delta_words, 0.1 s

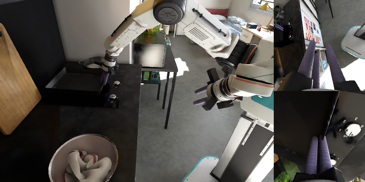R -186 524 860, -30 95 0, 52 17 84, 9. L 254 379 517, -17 74 65, 96 28 -6, 36. Camera 570, 1 56 83, 100 -3 0

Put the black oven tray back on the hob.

R down 16 tipleft 1 close 9 L right 0
